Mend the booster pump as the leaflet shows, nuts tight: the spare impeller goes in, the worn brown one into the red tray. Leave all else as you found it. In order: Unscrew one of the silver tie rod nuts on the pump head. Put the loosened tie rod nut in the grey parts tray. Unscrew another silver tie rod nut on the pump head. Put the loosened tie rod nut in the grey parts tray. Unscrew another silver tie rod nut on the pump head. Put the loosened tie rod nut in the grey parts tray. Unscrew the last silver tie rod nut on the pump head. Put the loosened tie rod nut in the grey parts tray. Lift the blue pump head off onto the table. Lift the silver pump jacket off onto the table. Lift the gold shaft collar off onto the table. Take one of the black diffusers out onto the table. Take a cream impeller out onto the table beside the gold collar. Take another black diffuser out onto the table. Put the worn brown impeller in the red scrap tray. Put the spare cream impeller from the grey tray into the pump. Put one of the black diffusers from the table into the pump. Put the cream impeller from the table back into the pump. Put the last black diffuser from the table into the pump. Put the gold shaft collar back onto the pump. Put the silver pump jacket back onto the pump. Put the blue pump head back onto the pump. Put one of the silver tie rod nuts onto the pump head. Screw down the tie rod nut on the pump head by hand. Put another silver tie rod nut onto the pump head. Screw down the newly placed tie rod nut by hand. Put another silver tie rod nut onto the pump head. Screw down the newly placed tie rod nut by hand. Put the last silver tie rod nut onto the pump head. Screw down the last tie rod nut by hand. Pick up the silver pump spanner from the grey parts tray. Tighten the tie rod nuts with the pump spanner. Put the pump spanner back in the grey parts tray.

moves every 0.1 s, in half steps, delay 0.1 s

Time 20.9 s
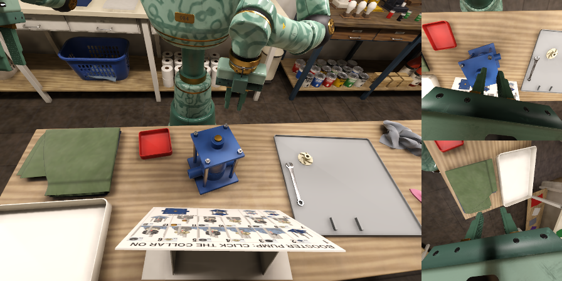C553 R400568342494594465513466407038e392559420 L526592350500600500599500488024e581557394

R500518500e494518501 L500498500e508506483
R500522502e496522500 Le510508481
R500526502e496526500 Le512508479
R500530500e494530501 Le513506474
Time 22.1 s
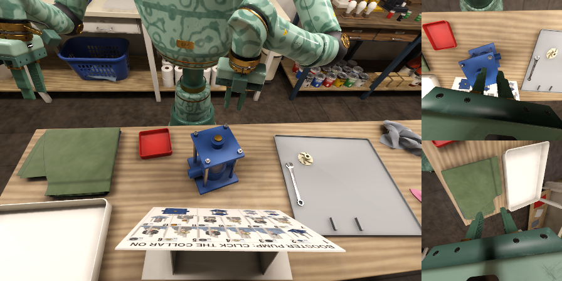C553 R400589342494593465513466407038e389580421 L526592350500600499599500488024e589561379

R500546502e498544500 Le509502473
R500546500e496544500 Le509504473
R500546500e496544498 Le507504473
R500544500e494544499 Le507502475
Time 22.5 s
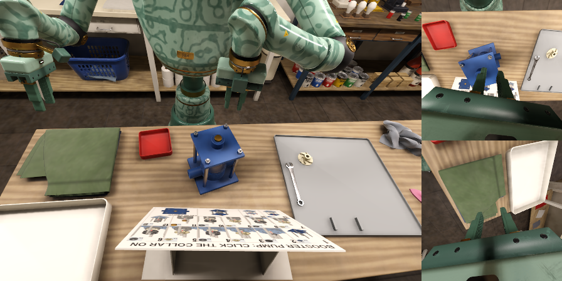C553 R400599342494593465513466407038e389589421 L526591350500600499599500488024e590562373

R500542500e494542499 Le505502475
R500540500e494540499 Le506502477
R500540502e492540499 L500500500e504504479
R500536502e490538497 Le504504479
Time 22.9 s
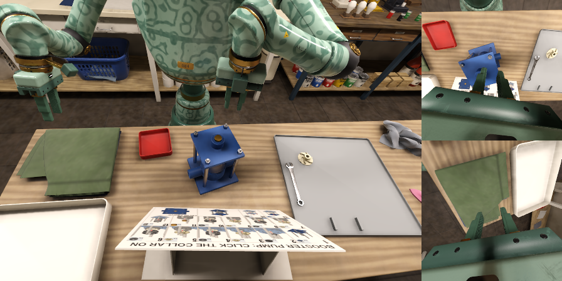C553 R400608342494593465513466407038e387598421 L526591350500600499599500488024e592562368

R500534500e487536493 Le504504479
R500530500e487534493 Le502504482
R500528502e491528495 L500500500e500504484
R500522502e494522499 Le501502488
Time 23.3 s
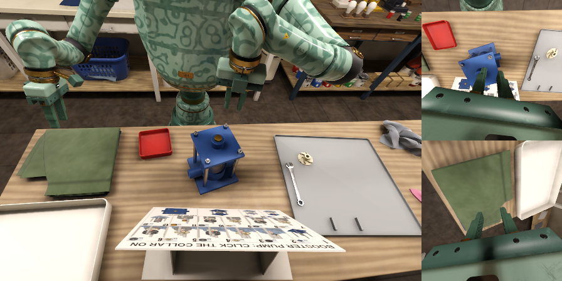C553 R400615342494593465513466407038e385605420 L526592350500600499599500488024e592563364

R500520502e496518498 Le501502492
R500516500e498516500
R500512500e498512500 L500502500
R500508500e496506500
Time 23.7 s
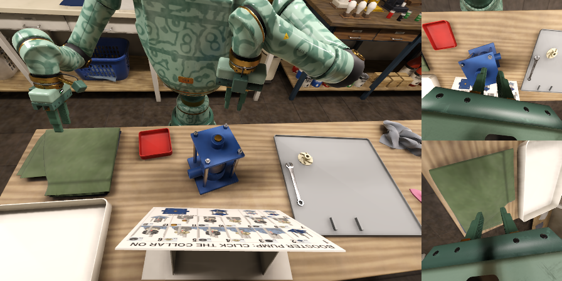C553 R400619342494593465513466407038e384608420 L526591350500600499599500488024e592564363

R500504502
hold
hold
hold
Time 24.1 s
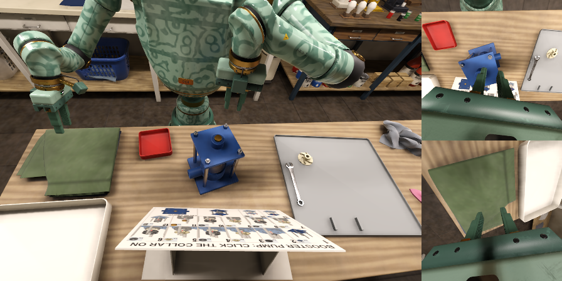C553 R399620342494593465513466407038e383608420 L526592350500600500599500488024e592564363

L500502502500520500500e500498500
L500504502500544500500e500494500
L500506502500568500500e504492502
L500506502500586500500e506490501
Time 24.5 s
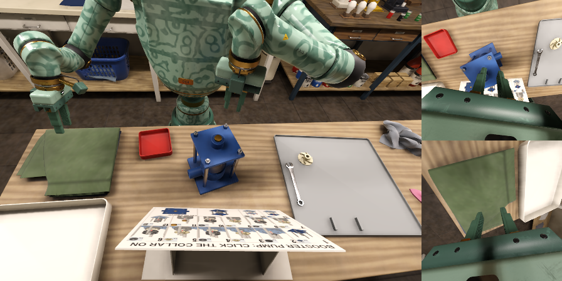C553 R399620342494593465513466407038e383608420 L526592350500600500592500460024e593563363

L500506502500594500500e506484501
L498506502500596500500e506484501
L498506502500598500500e504492502
L498508502500598502500e502502502
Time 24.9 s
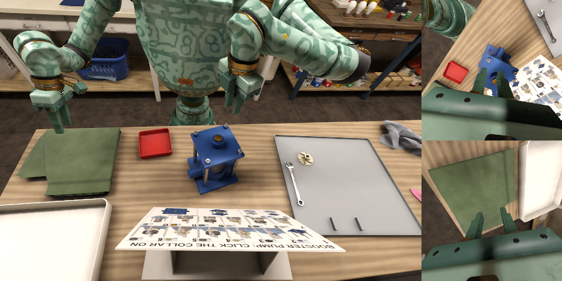C553 R399620342494593465513466407038e383608420 L526594351500600499545499410024e594560363

L500508502502598502500e500508502
L500508500500598500500e498506500
L498506502500598500500e498508500
L498508504500598500500e498510500
